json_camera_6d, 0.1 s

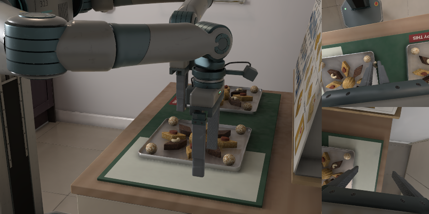R 99 109 946, 0 94 34, -31 32 -89, 128. L 66 -3 1340, 0 94 34, 30 -33 89, 17. Base. Camera 518, 0 -94 -34
{"right": {"position": [0.099, 0.109, 0.946], "rotation": [0.950, 0.104, -0.295, -0.312, 0.322, -0.894], "gripper": 0.128}, "left": {"position": [0.066, -0.003, 1.340], "rotation": [-0.953, -0.107, 0.284, 0.303, -0.327, 0.895], "gripper": 0.017}, "base": [0.000, 0.000, 0.000]}

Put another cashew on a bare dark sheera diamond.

{"right": {"position": [0.099, 0.109, 0.946], "rotation": [0.950, 0.103, -0.295, -0.312, 0.323, -0.894], "gripper": 0.128}, "left": {"position": [0.069, 0.014, 1.291], "rotation": [-0.720, -0.237, 0.652, 0.694, -0.240, 0.679], "gripper": 0.016}, "base": [0.000, 0.000, 0.000]}
